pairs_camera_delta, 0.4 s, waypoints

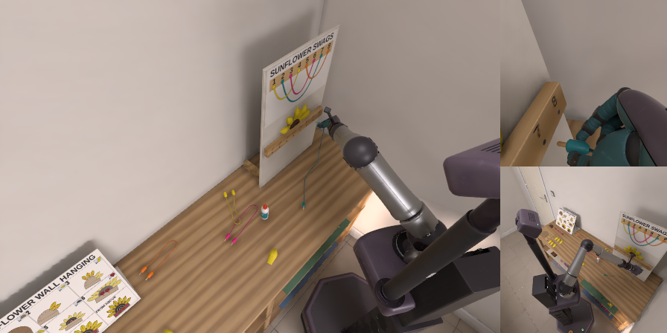R 350 -207 1455, -48 3 88, 73 -54 41, 4, tips 16 33 124, 16 60 125, 7 44 68, -10 41 61, -21 40 55. Base. Camera 2096, -1 -62 -79

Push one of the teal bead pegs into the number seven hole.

position x=-8 y=-5 z=+5 rotation rx=-0.1 ry=-0.4 rz=-0.6 grip=-4 thumb thumb_x=+0 thumb_y=+4 thumb_z=-1 index index_x=+0 index_y=-4 index_z=-1 middle middle_x=+0 middle_y=+0 middle_z=+1 ring ring_x=+0 ring_y=-1 ring_z=+1 little little_x=+0 little_y=+0 little_z=+0 | base forward=+0 left=+0 turn_left=+0.0
